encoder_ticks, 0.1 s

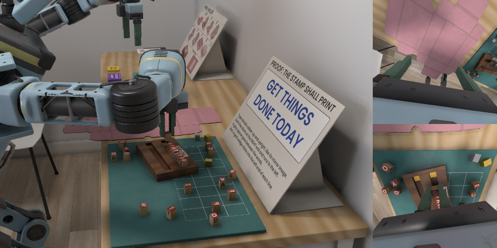R joints 128 46 -93 108 -85 90 153, 500 -215 78, 0 1 -100, 100 -3 0, 17. L joints 136 26 -71 86 102 -115 65, 519 137 273, 0 0 -100, 0 -100 0, 110. Torso joints 326. Base. Camera 74 -1271 620, 38 83 -41, 91 -42 1
3506,2576,994,3277,1076,3070,3792,17,3600,2346,1240,3031,3210,735,2789,110,326,0,0,2048

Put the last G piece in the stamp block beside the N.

3487,2582,986,3287,1049,3051,3797,14,3600,2346,1240,3031,3210,735,2789,110,326,0,0,2048
